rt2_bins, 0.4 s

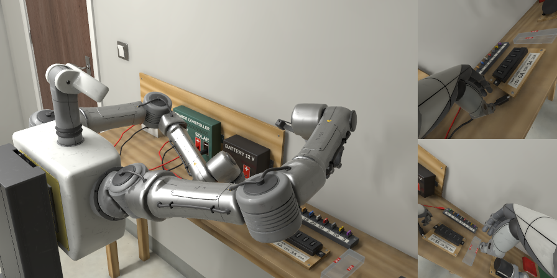R 546 -447 1199, 0 0 -100, 100 0 0, 25, tips 15 30 134, 26 71 135, 7 71 135, -11 44 71. L 574 -210 921, 1 -6 -100, -91 42 -3, 25, tips 15 -30 134, 26 -71 135, 6 -72 135, -11 -44 71. Base. Camera -428 -1021 1859, 62 64 -45, 72 -69 1

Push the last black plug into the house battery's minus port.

0 128 128 128 128 128 128 194 128 128 128 128 128 128 128 128 128 128 128 128 129 127 122 128 128 127 192 128 128 128 128 128 128 128 128 128 128 128 128 128 128 128
